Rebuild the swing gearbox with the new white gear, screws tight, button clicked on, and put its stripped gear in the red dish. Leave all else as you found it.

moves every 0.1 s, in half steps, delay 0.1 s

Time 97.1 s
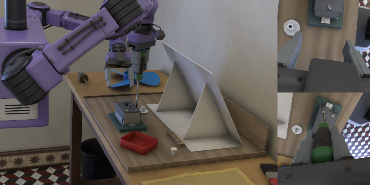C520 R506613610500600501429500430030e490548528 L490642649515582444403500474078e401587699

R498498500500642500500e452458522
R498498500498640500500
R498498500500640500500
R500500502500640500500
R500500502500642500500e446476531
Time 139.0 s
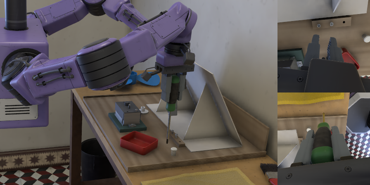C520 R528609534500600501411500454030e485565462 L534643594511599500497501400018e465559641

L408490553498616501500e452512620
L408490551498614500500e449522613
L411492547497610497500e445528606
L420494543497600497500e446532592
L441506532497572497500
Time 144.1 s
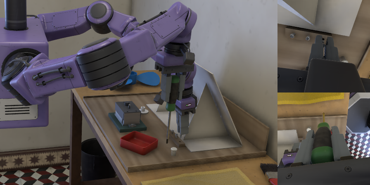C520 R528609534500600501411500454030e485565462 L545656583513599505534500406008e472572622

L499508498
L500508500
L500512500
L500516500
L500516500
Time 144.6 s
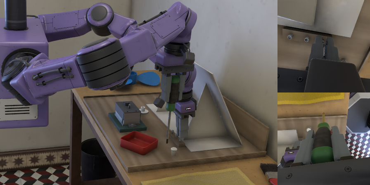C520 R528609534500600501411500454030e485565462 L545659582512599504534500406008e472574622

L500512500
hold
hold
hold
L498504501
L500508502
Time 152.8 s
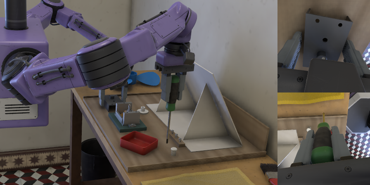C520 R528609534500600501411500454030e485565462 L483664657499600500406500466078e415581697

L500494500
L500472500
L500444498
L504422491
L509416478500500500468
L523428444
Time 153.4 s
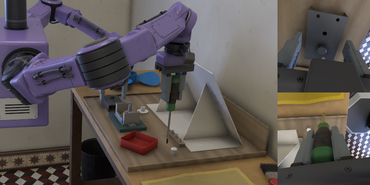C520 R528609534500600501411500454030e485565462 L483656657500600500406500466078e413579697

L536444408500502500500e573446468
L548458380e602440450
L552464366e611444436
L552468362e609448427
L549474368e602458421
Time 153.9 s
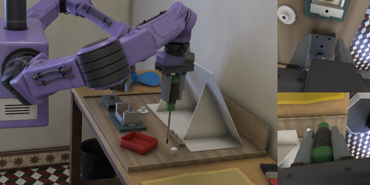C520 R528609534500600501411500454030e485565462 L491643638500600501406500467046e428567689

L540486388e582472429
L530498417e560486444
L518502451
hold
L501500496
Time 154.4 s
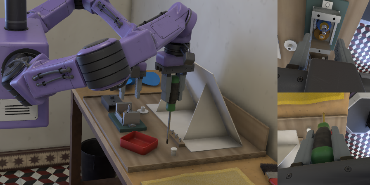C520 R528609534500600501411500454030e485565462 L499640616500600501406500467046e446561675

hold
hold
L500522500500500500476
L500542502
L500556502
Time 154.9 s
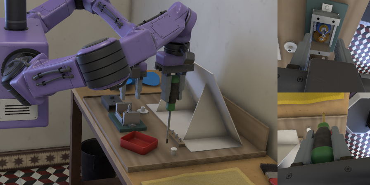C520 R528609534500600501411500454030e485565462 L499642615500600500406500467022e447562675

L500550502
L500532500
L500514500
hold
hold
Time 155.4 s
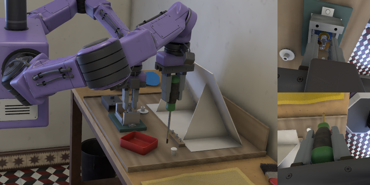C520 R528609534500600501411500454030e485565462 L500650615500600500406500467022e449565675

L498500500500502500478
hold
hold
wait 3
L500496500
L500478500
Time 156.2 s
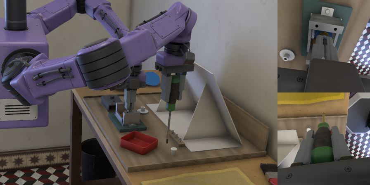C520 R528609534500600501411500454030e485565462 L499650615500600500405500468005e449565675

L500458500e488488506
L500440500
L498434500
L498436501
L497438505
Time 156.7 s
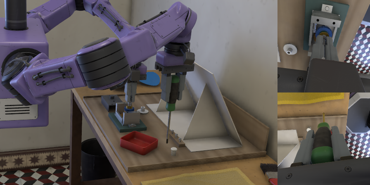C520 R528609534500600501411500454030e485565462 L499640615500600500405500468005e445560675

L493450521
L485462540e460496530
L474480570500498500500e443512550
L464492594e426524563
L458500609e412532568
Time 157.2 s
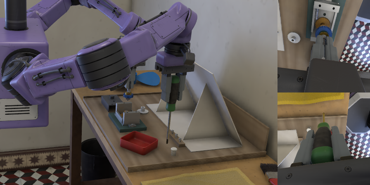C520 R528609534500600501411500454030e485565462 L497631621500600500405500468005e439559679

L455502613
L456502611
L459506605
L466520586
L475536562
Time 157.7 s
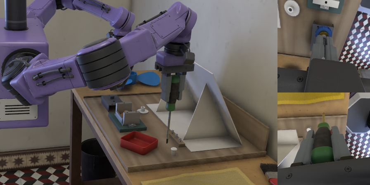C520 R528609534500600501411500454030e485565462 L487632647501600500406500467005e415569694

L486552536
L494554515
L499538504
L500518500
hold
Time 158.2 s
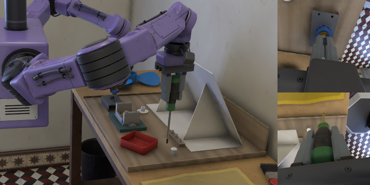C520 R528609534500600501411500454030e485565462 L484641653500600500406500467005e413573696

hold
hold
L500510500500498500500
L500518502e503512503
L500526502
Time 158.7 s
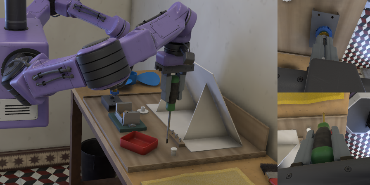C520 R528609534500600501411500454030e485565462 L484642653500600500406500467005e413573696

L500522502
L500522500
L500518500
L500514500
hold
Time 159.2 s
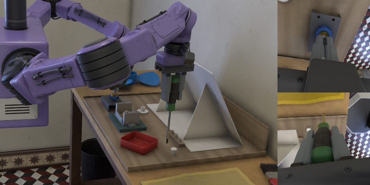C520 R528609534500600501411500454030e485565462 L484647653500600500406500466005e414576696

hold
hold
L500500500500500500519
hold
hold
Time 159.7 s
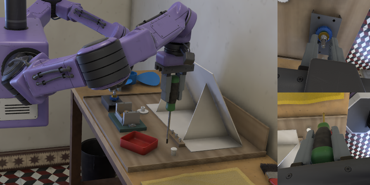C520 R528609534500600501411500454030e485565462 L484648653500600500406500466024e414576696

hold
L498486500
L500464500
L505448489
L513452470
L524472440500500500510
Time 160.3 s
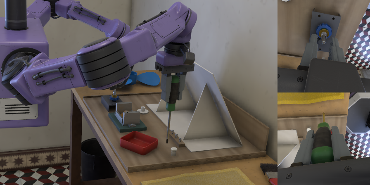C520 R528609534500600501411500454030e485565462 L484643653500600500406500466024e413574696

L538492406e585460462
L548506384500502500500e606462449
L550514374e613468438
L542520389498502500500
L530526415
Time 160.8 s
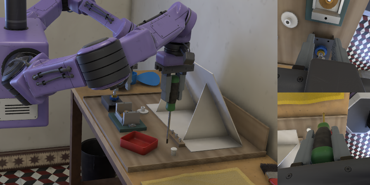C520 R528609534500600501411500454030e485565462 L494641632500600501406500467034e436564685

L518524447
L508516473
hold
hold
hold
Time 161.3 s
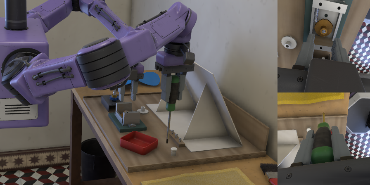C520 R528609534500600501411500454030e485565462 L497645622500600500406500467034e442564680

L501522502500500500494
L501544502
L500560502e516530502
L500558500
L500550500
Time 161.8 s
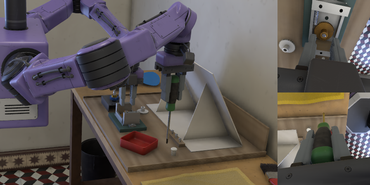C520 R528609534500600501411500454030e485565462 L497650623500600500406500467028e444567680

L500540500
L498526500
L500512500500500500472
hold
hold
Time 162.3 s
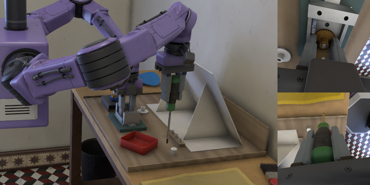C520 R528609534500600501411500454030e485565462 L497658622500600500406500467015e446570680

hold
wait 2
L500496500
L500478500
L500454500
L500434500e481474504
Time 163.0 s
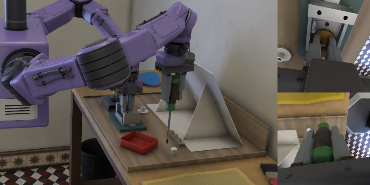C520 R528609534500600501411500454030e485565462 L497657622500600500406500467015e446570680

L500426498e481472502
L503434486
L505448468
L514468429
L522484394e562480426
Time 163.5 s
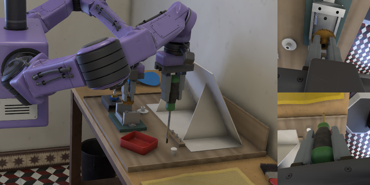C520 R528608534500600501411500454030e485565462 L498643619500600500406500467015e443564679

L529496367e579488406
L531500355e578496395
L530502353e571498387
L529502357e562504383
L524506368e552512393
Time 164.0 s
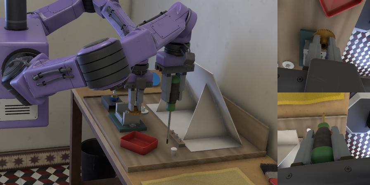C520 R528609534500600501411500454030e485565462 L505642588499600501406499467015e461561654

L521514390
L515528426
L509538461
L505532489
hold
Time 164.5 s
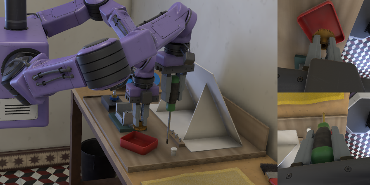C520 R528609534500600501411500454030e485565462 L509647572499600500406500467015e467564640

hold
hold
hold
L500524500
L500546502
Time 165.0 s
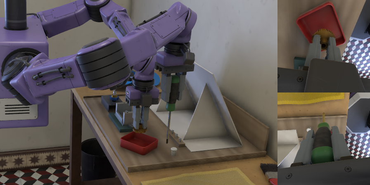C520 R528609534500600501411500454030e485565462 L509648572500600500406500467015e468565640

L500562502e513534497
L500556502e511530498
L500550502e511530498
L498544500
L500530500
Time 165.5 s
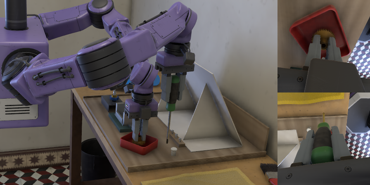C520 R528609534500600501411500454030e485565462 L509660573500600500406500467015e470571639

L500516500500500498513
hold
hold
hold
L498494500
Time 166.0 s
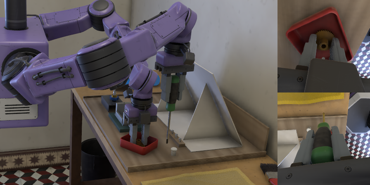C520 R528609534500600501411500454030e485565462 L509663573500600500406500467028e471572639

L498470500
L498442500
L500414500e483460512
L499402504e480458516
L500412518
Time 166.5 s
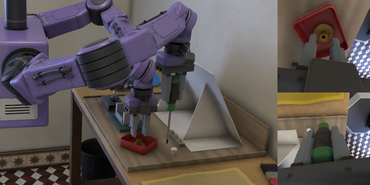C520 R528609534500600501411500454030e485565462 L509653573501600500406501467028e469568640

L503432542500496502506
L505462583500492502500
L507482619500488502500e465488588
L508498643500486500500e457498605
L508500650500486500500e451504604
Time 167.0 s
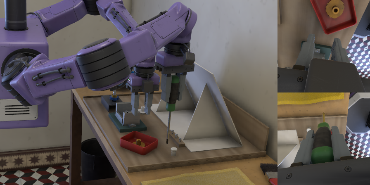C520 R528609534500600501411500454030e485565462 L509641591500600500408500461034e461561655

L508502652500484500500e444508598
L508500652502484500500e440510591
L508502652502484500500e440514583
L508500652502486500500e439516576
L508500652502486500500e441520568
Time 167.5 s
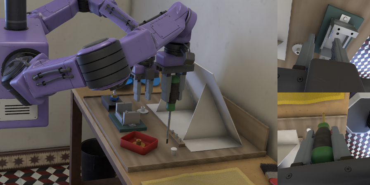C520 R528609534500600501411500454030e485565462 L511641620501600500412500452034e451563672

L507504645502486500500
L505518618502488500500
L505532583502492500500
L504546546
L501550521500498500500
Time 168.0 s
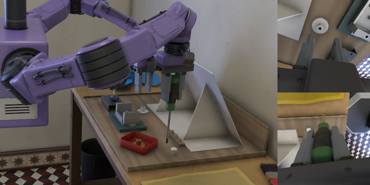C520 R528608534500600501411500454030e485565462 L511645646500600500417500445034e440567684

L501538506500498500500
hold
L500504500
hold
hold
L502518499500518500496e503516503
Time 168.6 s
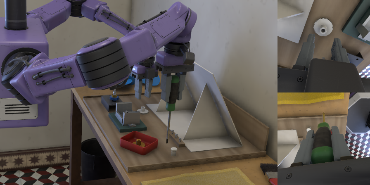C520 R528609534500600501411500454030e485565462 L512651648500600500417500444034e440570684

L505536497500534500500e510528502
L505552497500542500500e514534501
L505552497500538500500e515530499
L502548499500524500500e513526499
L500542498e508520500
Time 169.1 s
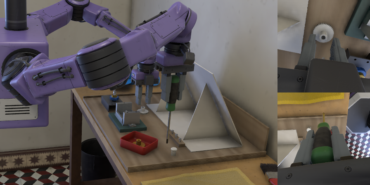C520 R528609534500600501411500454030e485565462 L513658648500600500407500462030e442575684

L500526500e506514499
hold
L500502500
hold
hold
hold
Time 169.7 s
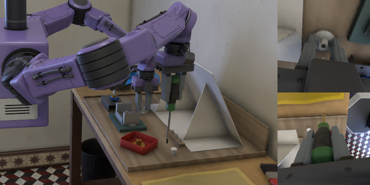C520 R528609534500600501411500454030e485565462 L513664647500600500406500467030e444578684

L500500500500500500470
hold
hold
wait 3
L500494500
L500472500
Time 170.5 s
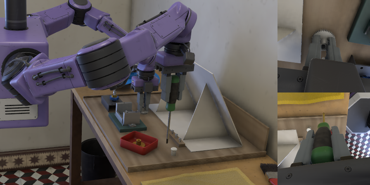C520 R528609534500600501411500454030e485565462 L513664647500600500406500467014e444578684

L500442500
L500414500
L497400497e479460501
L489410485e482466500
L477430466
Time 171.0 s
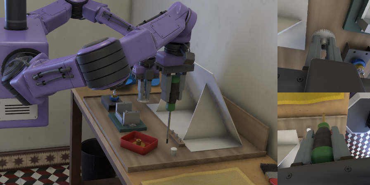C520 R528609534500600501411500454030e485565462 L513649647500600500406500467014e441572684

L457460430
L439482402
L428498387e508474483
L432504396
L451518427
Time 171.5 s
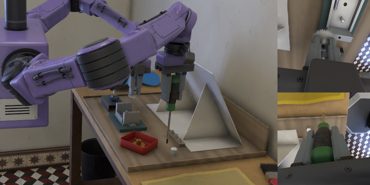C520 R528609534500600501411500454030e485565462 L502642630500600500406500467014e440565682

L473530459
L490528483
hold
hold
hold
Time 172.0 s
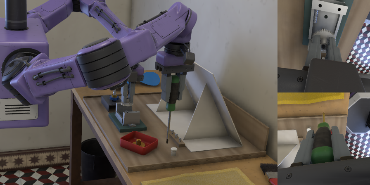C520 R528609534500600501411500454030e485565462 L497646622500600500406500467014e442564680

L500516502
L501530502500502500500
L501538502
L501532502
L500526500500500498500
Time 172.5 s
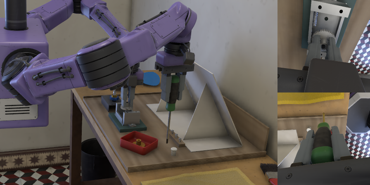C520 R528609534500600501411500454030e485565462 L497651622500600500405500468014e444566680

L498522500e505516503
L498516500
hold
hold
hold
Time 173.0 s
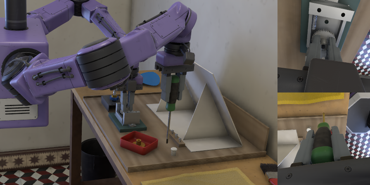C520 R528609534500600501411500454030e485565462 L497655622500600500405500468014e445569680

hold
L500506500
L500516500
L500522500
L500522500
L500514500
L500508500500500500514
